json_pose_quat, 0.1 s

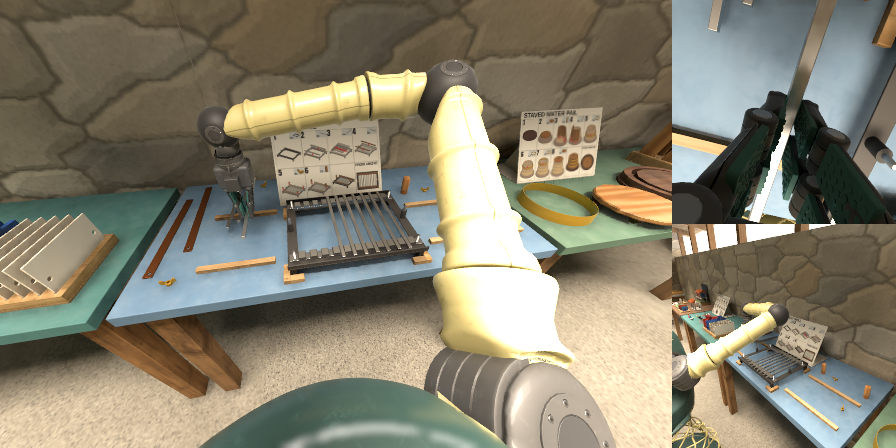R 704 -92 133, 5 -1 -100, -36 -93 -1, 10. Base. Head -31 41. Camera 123 -44 522, 65 -39 -65, -52 -86 0
{"arm": {"position": [0.704, -0.092, 0.133], "rotation": [0.000, 0.982, -0.185, 0.028], "gripper": 0.010}, "base": [0.000, 0.000, 0.000], "head": [-0.543, 0.708]}

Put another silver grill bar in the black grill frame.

{"arm": {"position": [0.666, -0.133, 0.131], "rotation": [0.002, 0.983, -0.183, 0.020], "gripper": 0.000}}
